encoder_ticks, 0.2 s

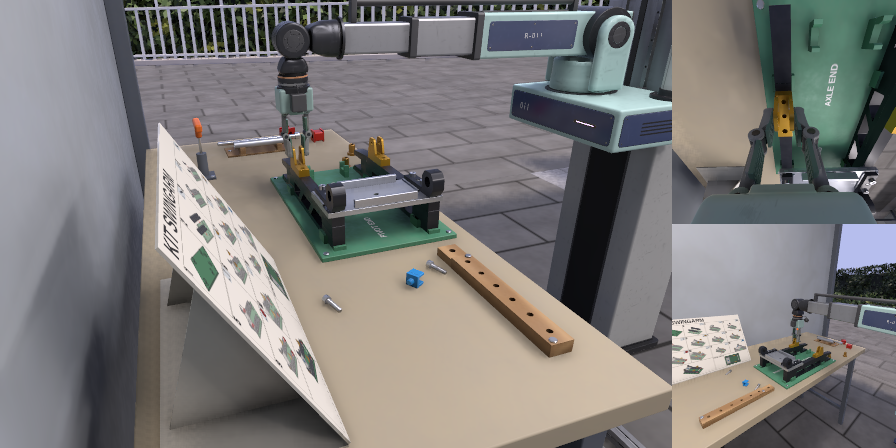R joints 5 91 124 124 0 -91 86, 754 -57 920, 0 0 -100, -100 1 0, 24. Torso joints 642. Base. Camera 1010 989 1237, -28 -86 -43, -95 32 -3
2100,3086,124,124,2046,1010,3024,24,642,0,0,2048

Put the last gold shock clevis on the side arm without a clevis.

2101,3083,125,125,2051,1010,3023,34,641,0,0,2048
